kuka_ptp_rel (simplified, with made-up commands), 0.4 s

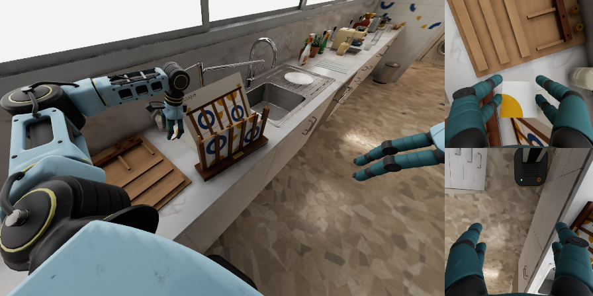R joints -37 135 68 110 -50 94 150, 379 -157 1307, 0 0 -100, 0 100 0, 112, tips 19 -66 131, 19 66 131, -19 66 131, -19 -66 131. L joints 110 78 -112 100 86 -103 -98, 401 461 1116, -21 21 -95, 49 87 8, 51, tips 18 34 131, 19 -33 131, -19 -35 131, -19 35 131. Torso joints 834. Base. Head 32 49. Camera 120 43 1531, 56 34 -75, 52 -85 0

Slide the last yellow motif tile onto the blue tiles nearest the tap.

R: PTP_REL {A1 -0.03, A2 0.06, A3 -0.01, A4 -0.07, A5 -0.01, A6 -0.01, A7 -0.02}
L: PTP_REL {A1 1.34, A2 2.77, A3 6.59, A4 8.33, A5 2.62, A6 14.90, A7 29.41}
L: GRIP(51.4)
L: SET_middle({middle_x 0.0, middle_y 1.0, middle_z 0.0})
